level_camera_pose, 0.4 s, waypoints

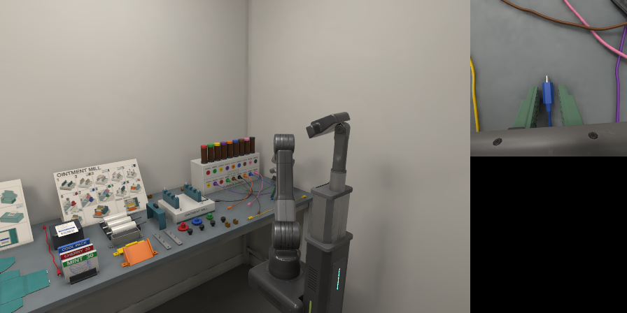R 232 716 1646, -39 89 -23, -51 0 86, 24. Base. Camera 732, 0 27 96, 100 1 0
R558679662461589477449500586024 B500500500

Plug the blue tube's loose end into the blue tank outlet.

R558679662461589477450500587000
